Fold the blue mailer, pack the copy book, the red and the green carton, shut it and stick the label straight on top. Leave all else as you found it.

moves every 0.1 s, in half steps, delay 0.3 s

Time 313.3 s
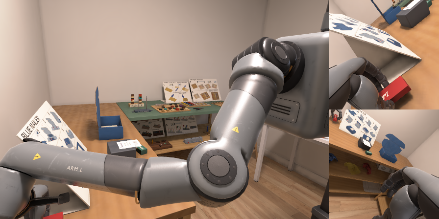C515 R638548474483598504404483521050t517514623i527580625m506580624r487540567e733492408 L425600345495599511541512410024t517476623i525435624m506435624r486436621e522544316

L591438529
L585442528
L553462518
L519488507t501477494i499512497
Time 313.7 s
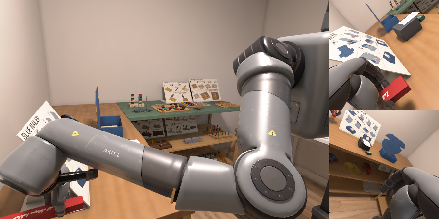C515 R638548474483599504404483521050t517514623i527580625m506580624r487540567e733492408 L440587347495599511541512410024t517476623i525435624m506435624r486436621e538544307

hold
hold
hold
hold
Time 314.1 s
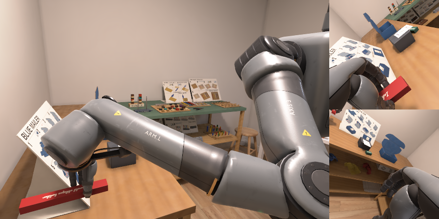C515 R639548474483598504404483521050t517514623i527580625m506580624r487540567e733492408 L453578351494599511541512410024t517476623i525435624m506435624r486436621e548542304

L502498500
L502498500
hold
hold
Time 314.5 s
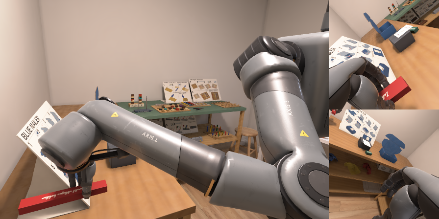C515 R638548474483598504404483521050t517514623i527580625m506580624r487540567e733492408 L452579351495599511541512410024t517476624i525435625m506435624r486435621e548542304

hold
hold
L537492535500520500500
L573486572500542500500
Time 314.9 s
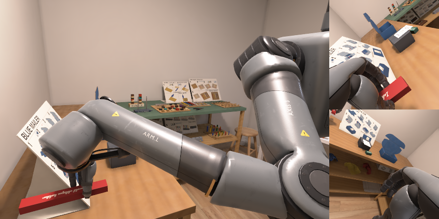C515 R638548474483598504404483521050t517514623i527580625m506580624r487540567e733492408 L452579351495599511541512410024t517476624i525435625m506435624r486435621e548542304

L586484590502550500500
L582486593502550500500
L577490598502550500500
L570492603504548499500
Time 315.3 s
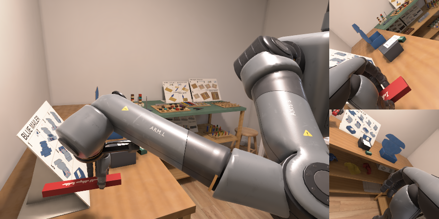C515 R638548474483598504404483521050t517514623i527580625m506580624r487540567e733492408 L462577361497599512523513403024t517476624i525435625m506435624r486435621e549542304

L564492606504546497500e451502511
L558492609502544498500e438504519
L555492611502542500500
L553490614502538500500
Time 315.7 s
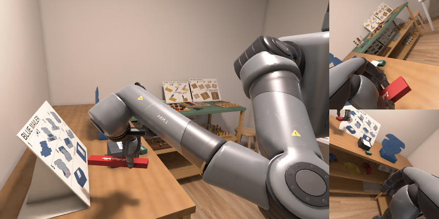C515 R638548474483598504404483521050t517514623i527580625m506580624r487540567e733492408 L478574382502599514488515402024t517476624i525435625m506435624r486435621e546543305

L553488614502534500500
L553486612504530499500
L556484609504526499500
L562480606502522500500
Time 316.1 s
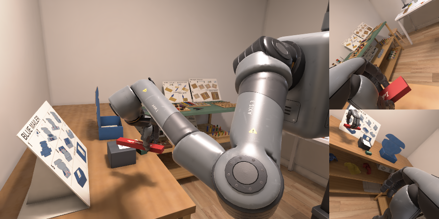C515 R638548474483598504404483521050t517514623i527580625m506580624r487540567e733492408 L491572406507599513459515410024t517476624i525435625m506435624r486435621e531544311

L569478599502518500500
L578474594502514500500
L587472582502510500500
L593470571502508500500
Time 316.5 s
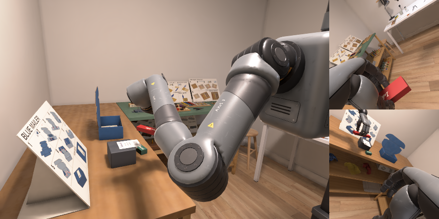C515 R638548474483598504404483521050t517514623i527580625m506580624r487540567e733492408 L504569429510599513442516420024t517476624i525435625m506435624r486435621e516547324

L582474551
L563480529
L534488513504500499500
hold
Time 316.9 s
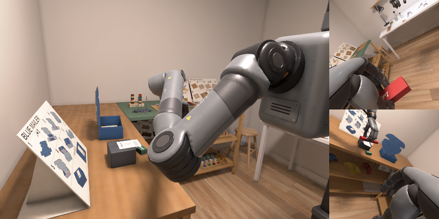C515 R638548474483598504404483521050t517514623i527580625m506580624r487540567e733492408 L522563446510599512436516425024t517476624i525435625m506435624r486435621e506547338

hold
hold
hold
hold
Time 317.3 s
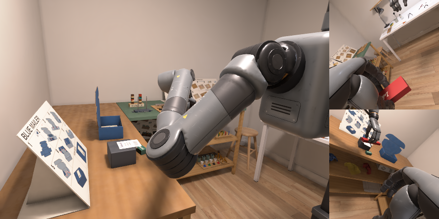C515 R638548474483598504404483521050t517514623i527580625m506580624r487540567e733492408 L529561449510599513436517425024t517476624i525435625m506435624r486435621e504548342

B502500499
B507500497
B514500494
B521500491
B529500488
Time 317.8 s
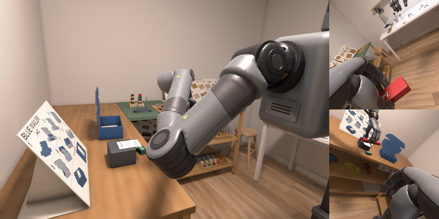C515 R638548474483598504404483521050t517514623i527580625m506580624r487540567e732492408 L529561449511598514436517425024t517476624i525435625m506435624r486435621e505548343

B536499485
B542499482
B548499481
R500500502 B554499480
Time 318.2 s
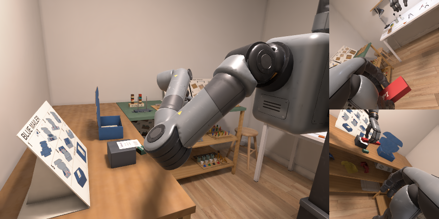C515 R638547482483598504404483523050t517514623i527580625m506580624r487540567e731492414 L528561459511598514434517427024t517476624i525435625m506435624r486435621e502548353

L501502504 B559499477
B563499474
B566498473
B569498471
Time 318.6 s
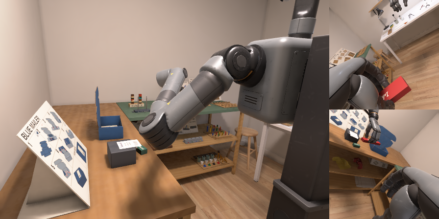C515 R640547499483598505406483528050t517514623i527580625m506580624r487540567e728492426 L528561483512598513430517431024t517476624i525435625m506435624r486435621e495548379

B571498471
B572498472
B572498471
R502500500 B572498472
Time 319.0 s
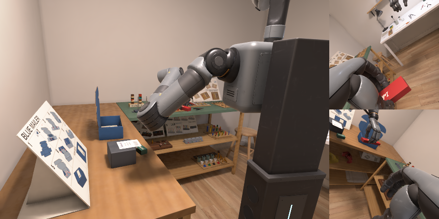C515 R643547524484598506408483536050t517514623i527580625m506580624r487540567e725492444 L530561517513598512425517437024t517476624i525435625m506435624r486435621e489548416

B572498472
B569498472
B566498473
B562498475
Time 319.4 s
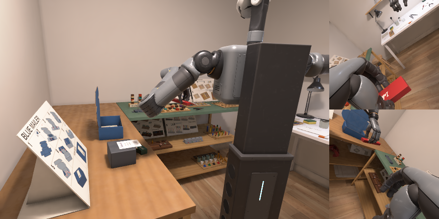C515 R648547551484598508412483544050t517514623i527580625m506580624r487540567e723492464 L535561554514598511419517443024t517476624i525435625m506435624r486435621e486548457

B558499478
B554499480
B549499481
B542499482
